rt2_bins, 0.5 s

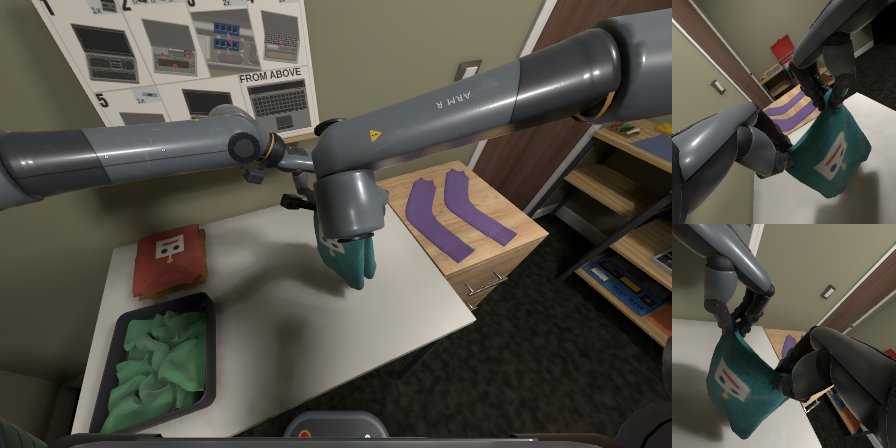R 467 -44 261, 17 0 -99, 90 -42 15, 3, tips 18 34 124, 24 53 126, 6 54 125, -13 49 121. L 542 35 259, -1 -18 -98, -39 91 -16, 2, tips 15 -35 124, 24 -53 126, 6 -54 127, -13 -47 121. Base. Head 0 49. Camera 129 0 640, 66 0 -75, 0 -100 0

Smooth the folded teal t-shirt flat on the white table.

0 136 127 153 135 135 158 255 128 128 128 128 128 128 128 128 128 128 128 128 126 135 152 135 136 157 255 128 128 128 128 128 128 128 128 128 128 128 128 128 128 128 128 128
